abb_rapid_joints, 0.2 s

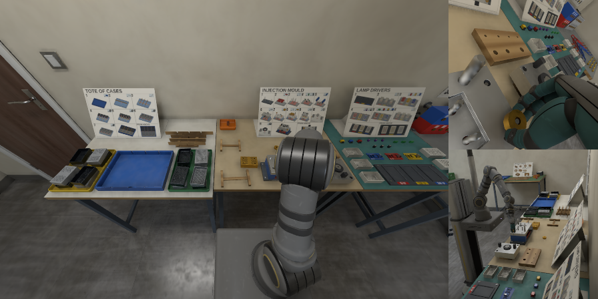R joints -19 23 -48 117 -24 24 68, 433 -237 93, 1 1 -100, 33 -94 -1, 19, tips 12 23 104, 20 56 105, 4 54 105. Torso joints 554. Base. Head 0 48. Camera 17 159 675, 67 0 -74, 0 -100 0
MoveAbsJ [-18.7,22.7,-47.6,116.5,-23.8,23.7,68.0], vmax, fine, tool0;
g_MoveTo 18.8;
Set_thumb [12.1,23.5,104.2];
Set_index [19.7,55.7,105.4];
Set_middle [4.4,54.0,104.7];
Set_torso [554.4];
Set_base [0.0,0.0,0.0];
Set_head [0.0,48.0];

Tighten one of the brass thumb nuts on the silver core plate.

MoveAbsJ [-21.1,37.2,-50.1,100.7,-12.5,49.7,92.0], vmax, fine, tool0;
g_MoveTo 3.5;
Set_thumb [16.1,38.9,99.2];
Set_index [18.3,46.5,103.0];
Set_middle [5.4,48.4,102.6];
Set_head [0.1,48.1];
